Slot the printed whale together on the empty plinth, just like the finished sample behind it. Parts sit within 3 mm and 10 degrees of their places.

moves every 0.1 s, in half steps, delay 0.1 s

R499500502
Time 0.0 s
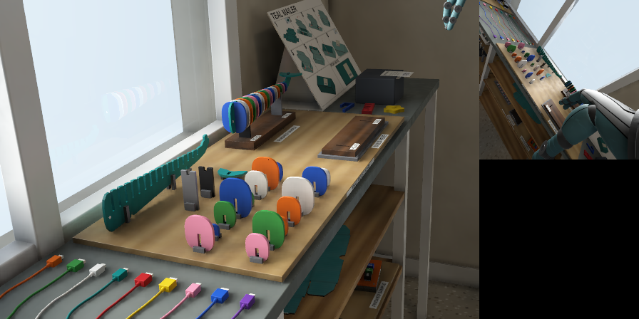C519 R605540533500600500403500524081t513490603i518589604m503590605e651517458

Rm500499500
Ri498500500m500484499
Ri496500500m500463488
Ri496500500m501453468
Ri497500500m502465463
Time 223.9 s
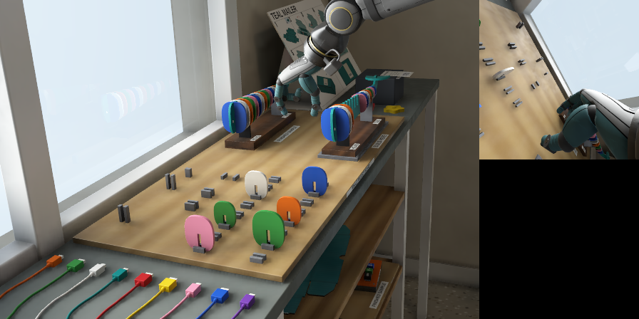C519 R522576531512597523409501542030t513510604i513568605m505537563e607511473

R415532383
R417532384
R418530383502502501500
R418530383
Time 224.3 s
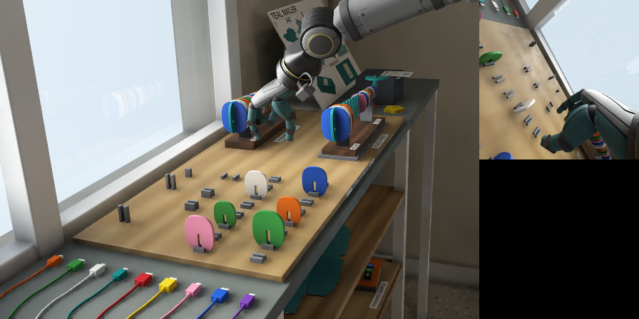C519 R509581512512597523409501542030t513510604i513568605m505537563e599514468

R420530384
R420530387
R425532393499502502500
R443534417
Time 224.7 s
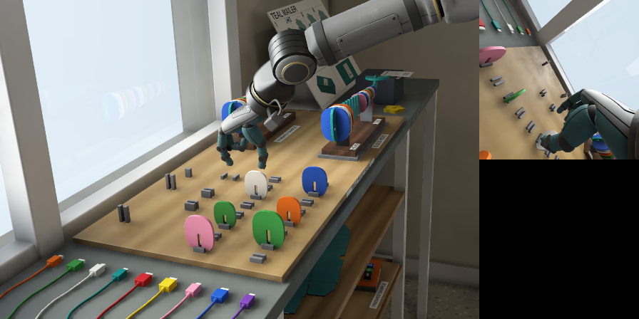C519 R495586493512596524410501543030t513510604i513568605m505537563e590520462

R462536444
R479526472
R491516488
hold
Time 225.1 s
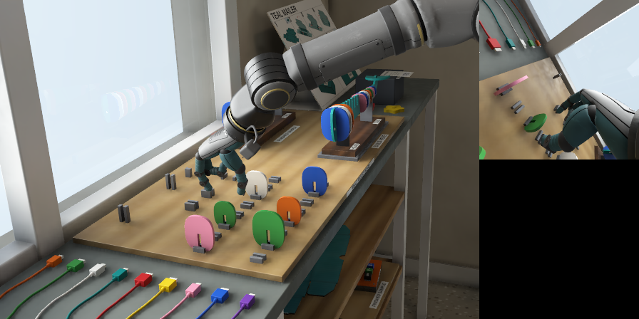C519 R488592482512597523410501544030t513510604i513568605m505537563e583526458

hold
hold
hold
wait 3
R502498504
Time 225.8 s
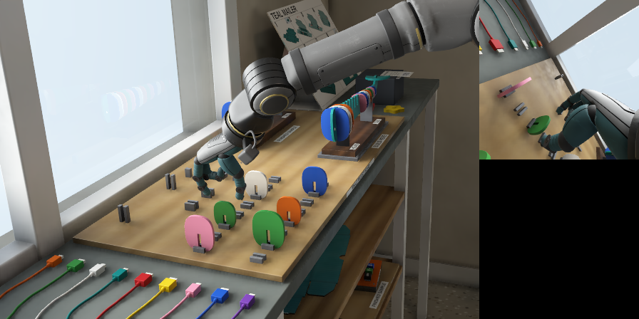C519 R487593481512597523410500544030t513510604i513568605m505537563e582526457

hold
hold
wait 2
R500516500
R500532500
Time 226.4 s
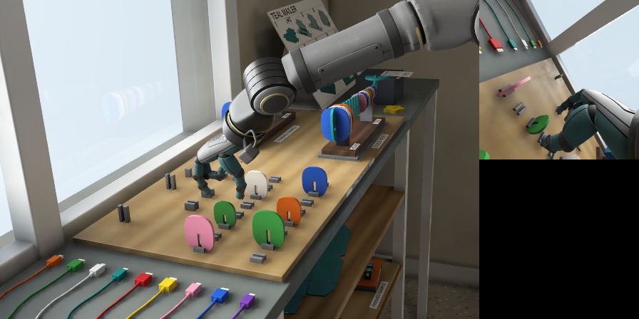C519 R487592481512597523410500544030t513510604i513568605m505537563e583526457

R501544498
R503544500
R502530501
hold
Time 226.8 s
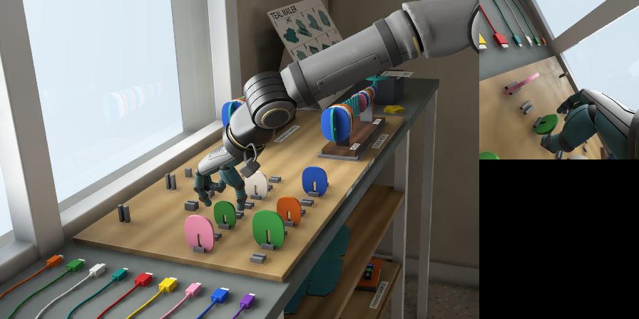C519 R487598481512597523410500544030t513510604i513568605m505537563e581528457

hold
Rt500504500i500497500
Rt500506500i500495500
Ri500495500
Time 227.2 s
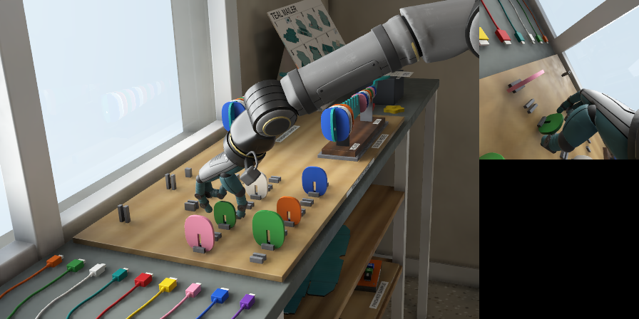C519 R487600481512597523410500544029t513510604i513568605m505537563e581528457

Rt500504500i500495500
Rt500504500i500495500
Rt500503500i500496500m500500499
Rt501510498i501491498m500500498
Rt502516497i502484496m500500497
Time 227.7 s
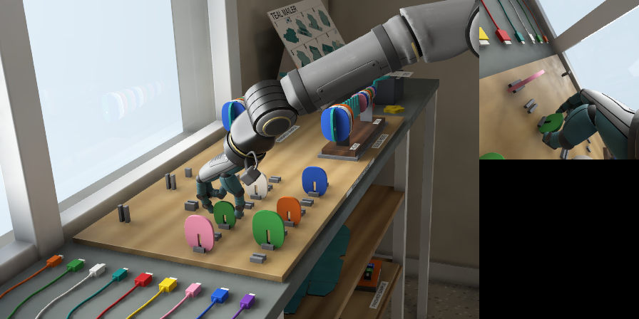C519 R487600481512597523410500544022t513515604i513563605m505536563e581528457

Rt501517496i502484496
Rt501518496i502483496m500500497
hold
Rm500500497
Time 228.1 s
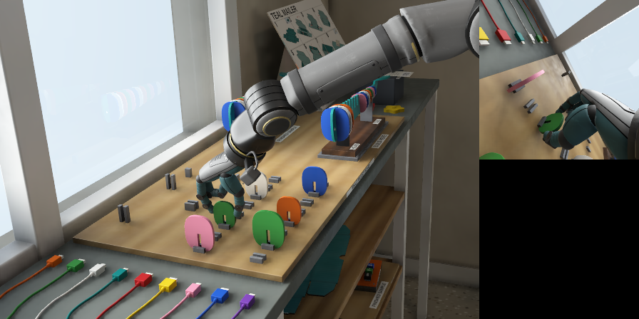C519 R487600481512597523410500544020t513516604i513562605m505537559e581528457

hold
hold
R502478504m500500498
R507458510
R527442538
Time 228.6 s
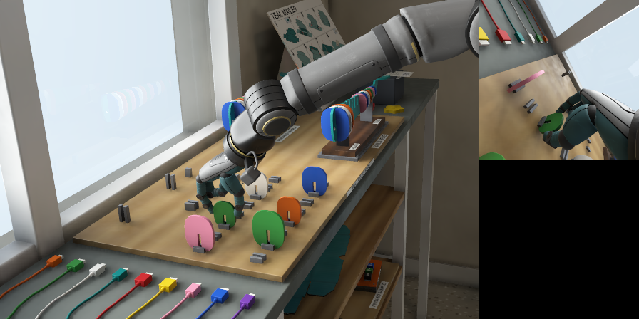C519 R487600481512597523410500544020t513516604i513562605m505537556e581528457

R548440569m500500498
R566442595
R575444607
R580446610t502518496m500501499
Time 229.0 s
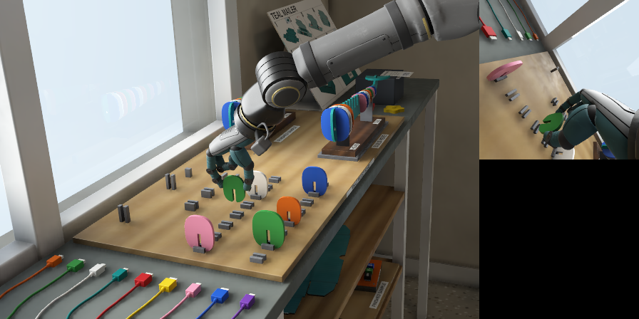C519 R493591490511597523410500544020t513516604i513562605m505537554e587522460

R580450613
R582452614
R583456616
R583458616
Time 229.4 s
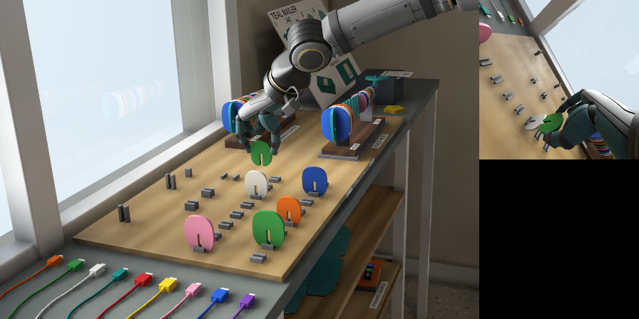C519 R506582508511597523410500544021t513516604i513562605m505538553e597515466

R583458616
R582458617
R582458617500500497500
R582460617
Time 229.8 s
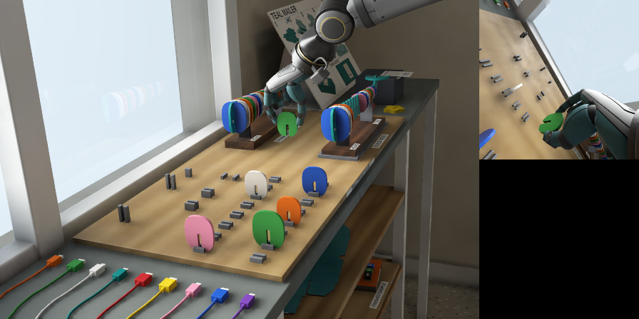C519 R519576526511597523410500544021t513516604i513562605m505538553e606511471

R582462617
R584472618
R585480620
R587492621
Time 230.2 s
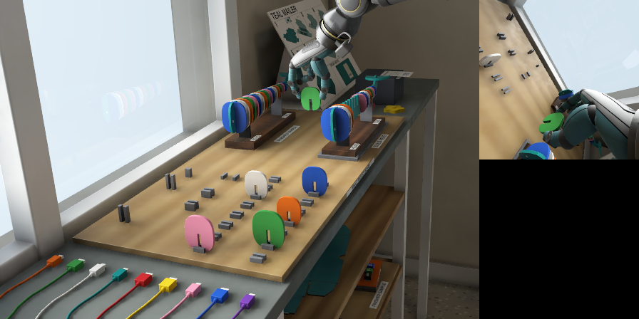C519 R532570545512597523410501544021t513516604i513562605m505538553e610511476

R585496620501500498500
R584498621
R585500620
R584502618
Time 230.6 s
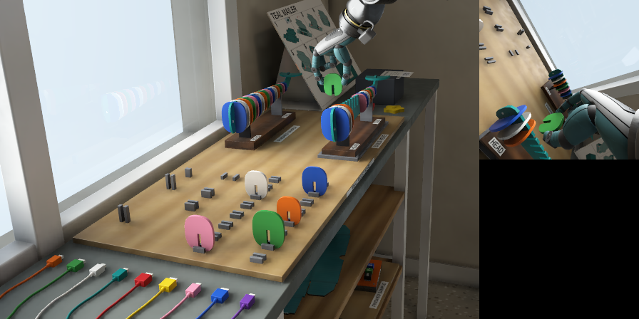C519 R546569565513597523410502544021t513516604i513562605m505538553e612513484

R578508609
R558520582
R536532552
R519530524
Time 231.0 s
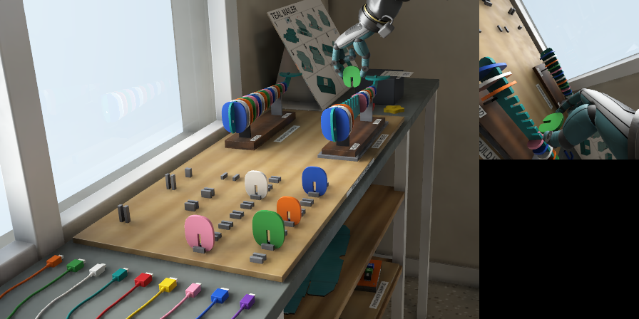C519 R558570583513596523410502544021t513516604i513562605m505538553e613517494

R507518510
hold
hold
hold
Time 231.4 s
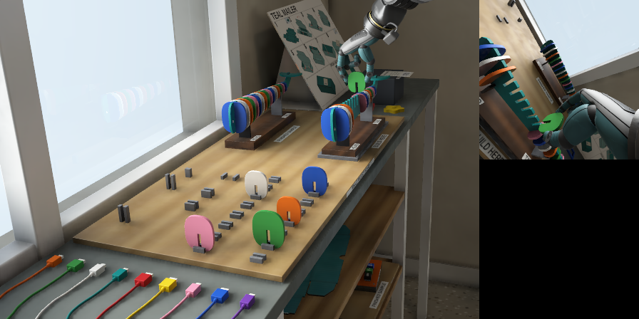C519 R560573586513596523410502544021t513516604i513562605m505538553e613519496

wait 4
R498500499
hold
hold
hold
R497504500498502499500
R494508501498504496500
R494514501
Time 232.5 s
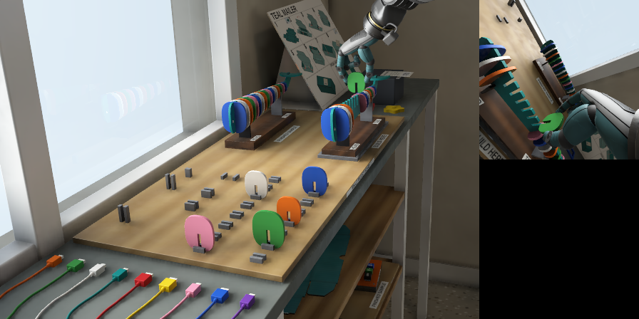C519 R560574586513596523410502544021t513516604i513562605m505538553e613519496

R496516502
R497518500498502499500
R500518500
R500514500
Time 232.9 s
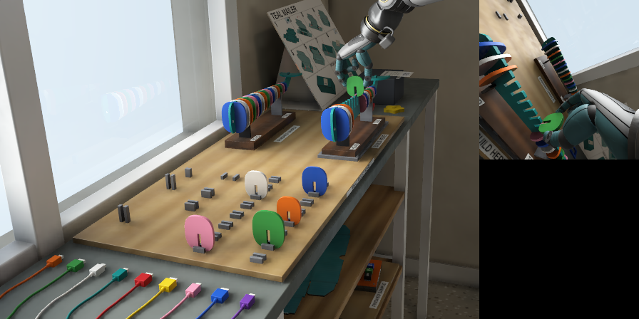C519 R560576586515596522411504546021t513516604i513562605m505538553e612520497

hold
hold
hold
Rt504518496
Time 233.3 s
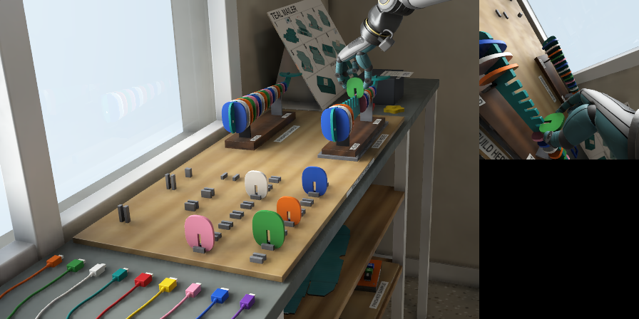C519 R560577586515596522411504546021t512516604i513562605m505538553e612520497

hold
hold
R498504499
R498500499t502514498i501487498
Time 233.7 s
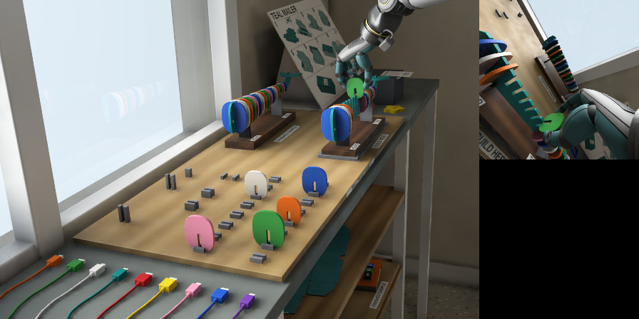C519 R560577586515596522411504546021t513516604i513562605m505538553e612520497

Rt500505499i500496499
Rt500499500i500501500
Rt500499500
Rt500498500i500501500
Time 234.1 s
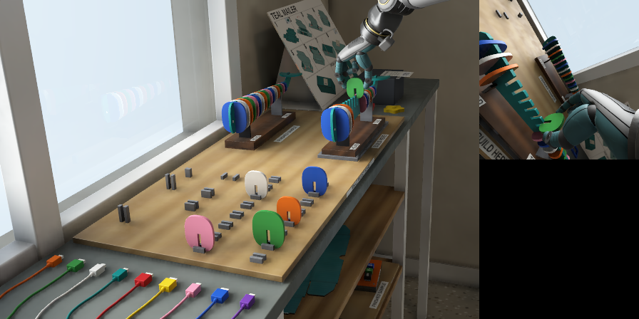C519 R560577586516596521411504546023t513515604i513564605m505538553e612520497

Rt500498500i500502500
Rt500497500i500503500
hold
Rm500499504
Rm500500505
Rm500500505
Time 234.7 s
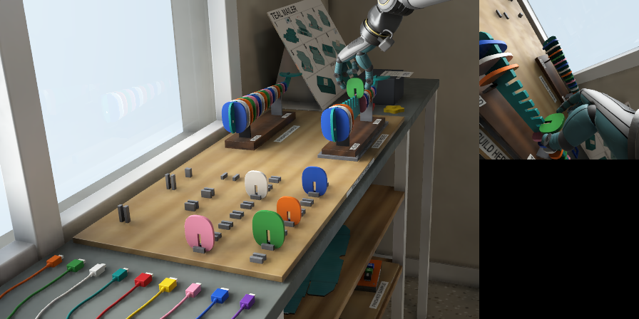C519 R559577586516596521411504546028t513512604i513567605m505537554e612520497

R500502500m500500505
R498504499m500500504
R498506499m500500503
Ri500501500m500500502
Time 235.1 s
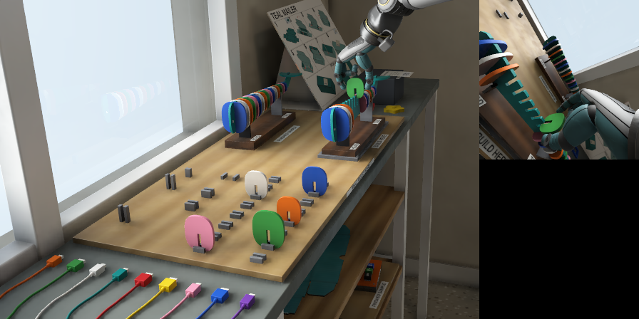C519 R560577586516596521411504546028t513511604i513567605m505537560e612520497

R500506500
R501512498
R503520500
R503530500
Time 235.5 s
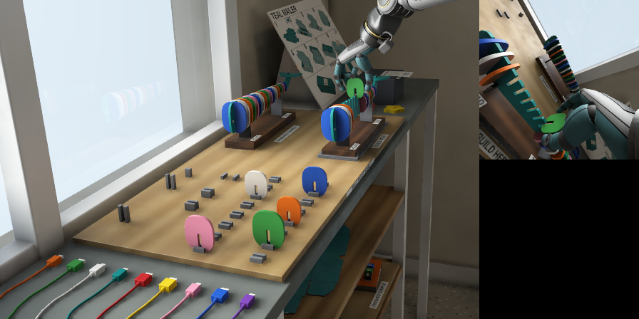C519 R559578586515596521411504546028t513511604i513567605m505537561e612520497

R503536500500500500500
R503536502
R504536501m500500503
R503536500
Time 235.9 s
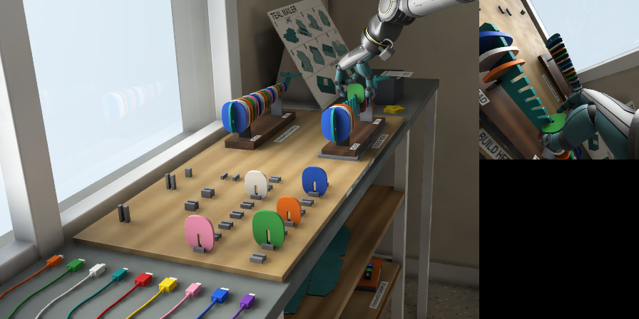C519 R560582585515596522411504546028t513511604i513567605m505537560e612520497

R503532500
Rm500500504
hold
Rm500500504
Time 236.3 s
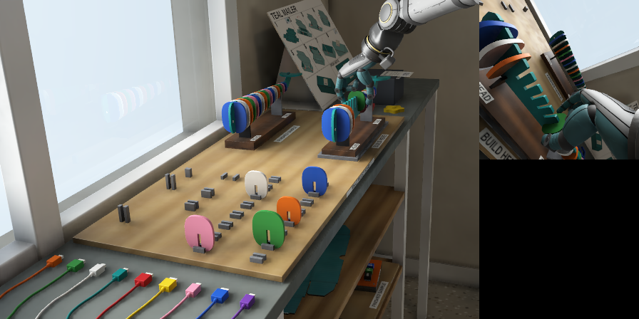C519 R560586585515596522411503546028t513511604i513567605m505536561e612521498

Rm500500504
hold
R502508501499500502500m499501504
R503512500502500504500
R503518500502500507500
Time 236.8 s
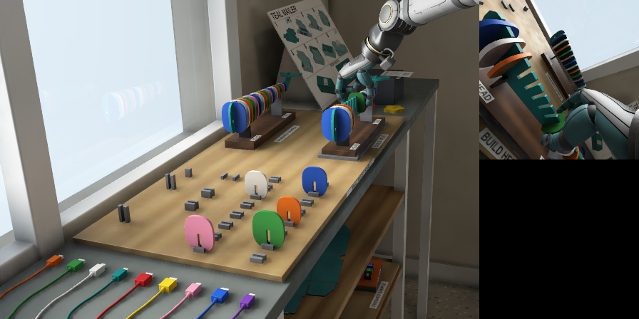C519 R560586585515596522411503546028t513511604i513567605m505536562e612521498

R503522500502500507500
R503524500
R502526501
R502526501
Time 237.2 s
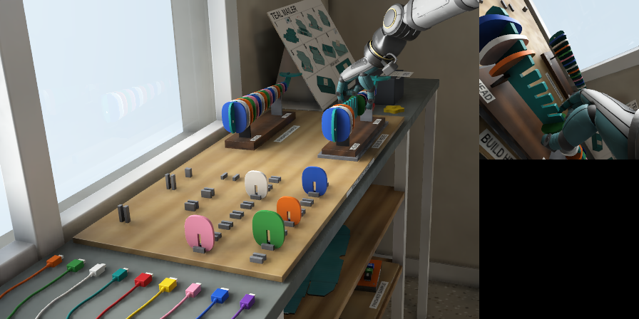C519 R560588585511596524411499546028t513511604i513568605m505536563e613520498

hold
R503524500498500499500m501500504
hold
hold
